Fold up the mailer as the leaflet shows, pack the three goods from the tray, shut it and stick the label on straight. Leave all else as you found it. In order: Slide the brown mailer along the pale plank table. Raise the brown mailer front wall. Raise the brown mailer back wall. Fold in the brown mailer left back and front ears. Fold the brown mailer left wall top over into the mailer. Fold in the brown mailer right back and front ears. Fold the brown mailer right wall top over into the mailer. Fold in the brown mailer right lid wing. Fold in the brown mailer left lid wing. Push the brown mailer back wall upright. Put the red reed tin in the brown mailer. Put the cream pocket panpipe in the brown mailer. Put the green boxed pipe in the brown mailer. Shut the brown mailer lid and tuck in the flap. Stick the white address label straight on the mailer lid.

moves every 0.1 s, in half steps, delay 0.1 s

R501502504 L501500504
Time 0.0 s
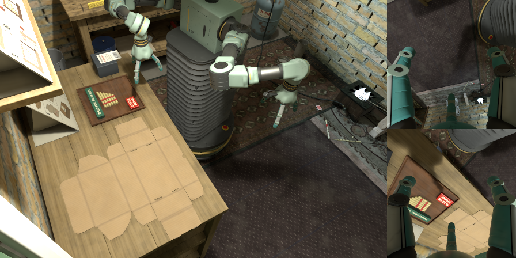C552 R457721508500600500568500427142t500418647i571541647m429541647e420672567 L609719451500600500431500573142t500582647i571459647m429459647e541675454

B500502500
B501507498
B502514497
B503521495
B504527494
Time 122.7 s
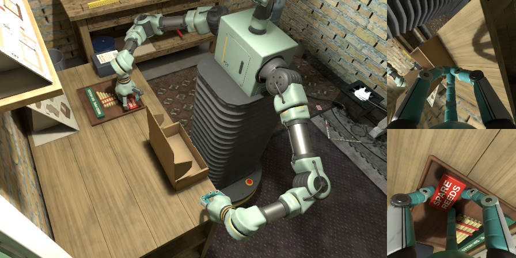C552 R438756485500600500414500449053t500455647i525514648m475515648e456692553 L532738355466571562534571438000t500506646i506494647m493494647e614699354

Ri497497501m503497501
Rm503496501
Ri497495500m503495500
hold
hold
R502468502
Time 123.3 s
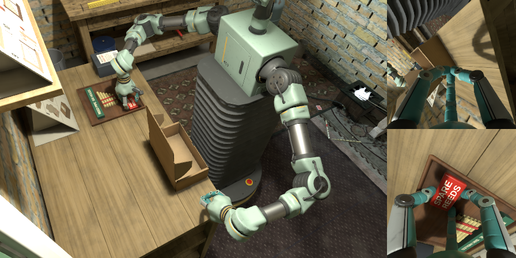C552 R438755485500600500414500449050t500457648i524514650m476515650e456692553 L532738355466571562534571438000t500506646i506494647m493494647e614699354

R508430499
R532390486
R567378471
R607398454500502500500
R638432442e478448438
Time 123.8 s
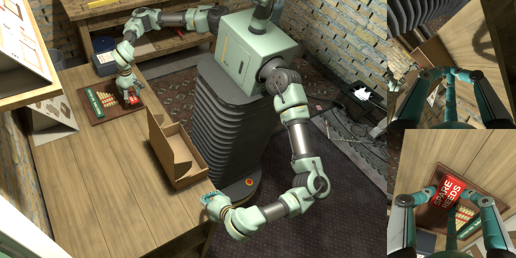C552 R442740483500600500414500449050t500457648i524514650m476515650e454683553 L532738355466571562534571438000t500506646i506494647m493494647e614699354

R656462429m503495500e478462410
R663478422500502498500e481470385
R660484415e488470358
R658488409500504498500e497468339
R652492400e510470325
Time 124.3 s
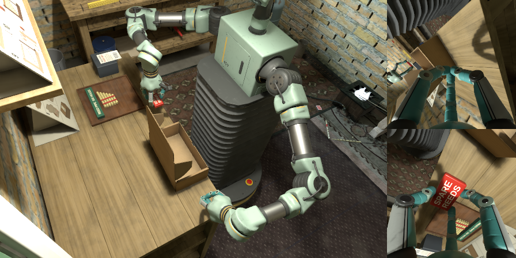C552 R474730468500600500413500450050t500457648i524514650m476514651e450674534 L532738355466571562534571438000t500506646i506494647m493494647e614699354

R645494390e530472311
R628498364e549480306
R600504340e567496314
R545506331e567508350
R490514344e555522398
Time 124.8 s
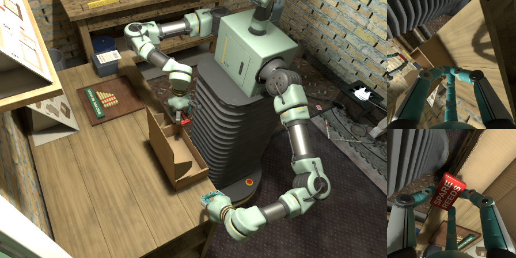C552 R503728441500600501413500451050t500457648i523514650m476514651e457670493 L532738355466571562534571438000t500506646i506494647m493494647e614699354

R445530386e535536445
R426544431e518546480
R440562470e506558503
R465574492e507564507
R483586508e507568511
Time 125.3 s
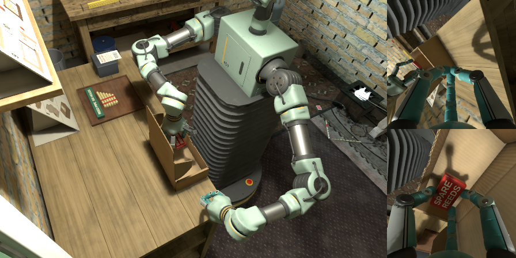C552 R497735417501600501413501451050t500457648i523514650m476514651e465678480 L532738355466571562534571438000t500506646i506494647m493494647e614699354

R490592517e507570519
R489582524e503560524
R487566526e501546522
R490546519e500530516
R495532511e503520508
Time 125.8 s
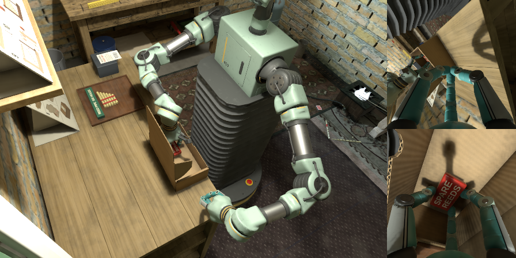C552 R493752420500600500413501451050t500457648i523514650m476514651e466692485 L532738355466571562534571438000t500506646i506494647m493494647e614699354

hold
R500508502
hold
hold
Rt500488500i505503500m497502500
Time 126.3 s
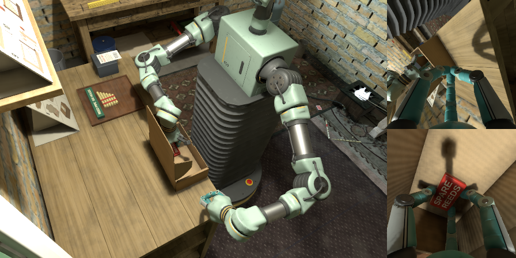C552 R493756421500600500413500451050t500457648i523514650m476514651e466695486 L532738355466571562534571438000t500506646i506494647m493494647e614699354

Rt500486500m495503500
Rt500486500i505503500m494504501
Rt500489498i502501500m493504501
Rt500496499i499500500
Rt500500499m495503501
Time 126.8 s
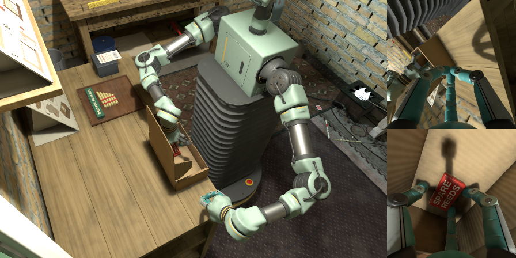C552 R493756421500600500413500451067t500440648i528517650m474515651e466695486 L532738355466571562534571438000t500506646i506494647m493494647e614699354

Rt500503500m498502501
Rm501500501
Rm504499501
Rm504499501
R501504504
Rm504499500
Rm503500499
Rm502500499
R504492498m500501499
R509470491m499502499
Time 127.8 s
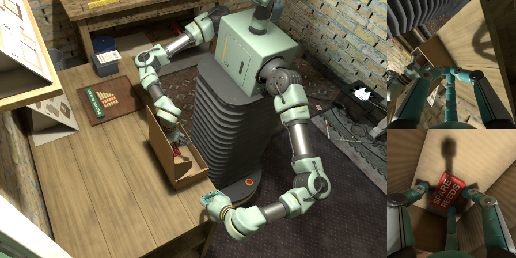C552 R492756421500600500413500451063t500442647i527517650m475515651e466694486 L532738355466571562534571438000t500506646i506494647m493494647e614699354

R512442484t500501500i500500499m496502499
R514420480t500503500i503501499
R512410484t500504500i504501499m496501499
R507412491t500504500i504501499m496501499e495428478
R519420506i502501499m496502499e496434484
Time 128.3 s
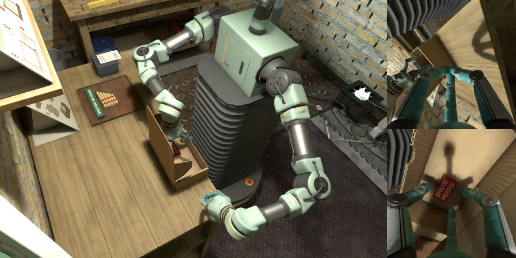C552 R495742417500600500413500451065t500445647i529517649m472517650e466685482 L532738355466571562534571438000t500506646i506494647m493494647e614699354

R545432520i501500499m497502499e498438486
R565448552i500500499m499501499e490442503
R573466593t500501499i499499498e479454527
R540480638m501499499e459464570
R488490673e438478627
